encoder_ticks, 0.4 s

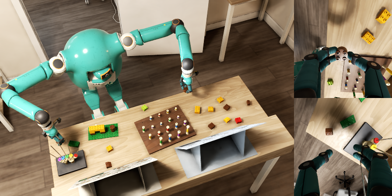R joints 83 97 -54 109 100 -89 2, 455 -391 914, 0 -1 -100, 84 54 -1, 52, tips 0 -35 146, 12 34 146, -12 34 146. L joints 71 103 -52 102 -79 80 22, 449 466 881, 0 1 -100, 100 2 0, 22, tips 0 18 143, 12 -22 146, -12 -21 145. Torso joints 401. Base. Camera 1467 -174 2362, -57 21 -79, 41 91 -6
2988,3150,1436,3284,3182,1039,2072,52,0,-35,146,12,34,146,-12,34,146,2860,3218,1451,3212,1144,2961,2299,22,0,18,143,12,-22,146,-12,-21,145,401,0,0,2048

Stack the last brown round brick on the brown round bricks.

2990,3151,1437,3284,3183,1038,2072,52,0,-35,146,12,34,146,-12,34,146,2968,3121,1455,3323,1116,3050,2476,7,0,-10,130,12,2,137,-12,2,136,400,0,0,2048
